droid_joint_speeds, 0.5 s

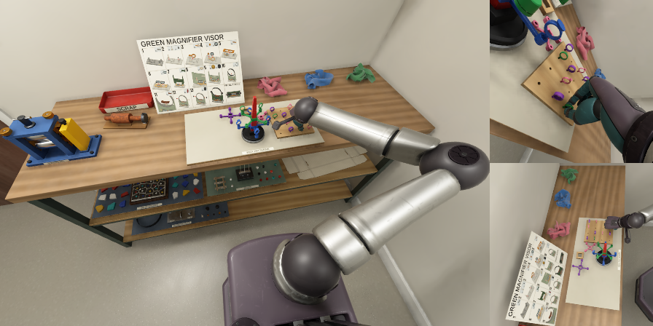R joints 68 69 84 106 -114 61 38, 583 -168 44, 4 -40 -91, 100 8 1, 0, tips 15 36 124, 16 53 126, 6 43 74, -10 40 66, -21 39 60. Torso joints 627. Base. Camera 14 142 642, 57 -8 -82, -13 -99 0

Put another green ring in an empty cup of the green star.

[0.02, -0.05, 0.10, -0.01, 0.10, 0.05, -0.06, 1.00, 0.002, 0.020, -0.005, 0.004, -0.018, -0.006, 0.000, 0.000, -0.005, 0.000, -0.002, -0.004, 0.001, 0.000, -0.005, 0.001, 0.000, 0.000, 0.000]
